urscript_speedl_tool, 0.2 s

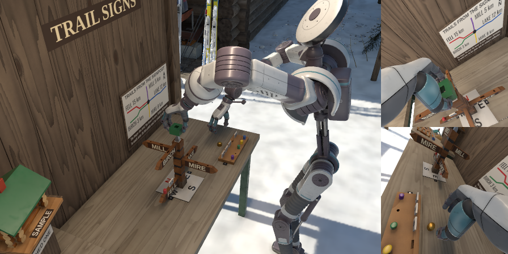R 146 1220 1801, 0 100 0, -83 0 -56, 61, tips 21 17 153, 30 98 154, 6 98 155. L -96 966 1443, 0 100 -1, 91 0 -42, 50, tips 22 -22 153, 30 -92 154, 6 -93 155. Base. Camera 1347, -2 56 83, 100 3 0

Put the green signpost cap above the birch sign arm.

speedl(in_tool([0.000, 0.000, 0.000, 0.00, 0.00, 0.00]), a=5) # right
rq_move(124) # right
set_thumb([0.000, 0.000, 0.000]) # right
set_index([0.000, 0.000, 0.000]) # right
set_middle([0.000, 0.000, 0.000]) # right
speedl(in_tool([-0.002, 0.004, 0.079, -0.01, -0.02, -0.02]), a=5) # left
rq_move(179) # left
set_thumb([0.000, 0.000, 0.000]) # left
set_index([0.000, 0.000, 0.000]) # left
set_middle([0.000, 0.000, 0.000]) # left
set_base([0.000, 0.000, 0.00])
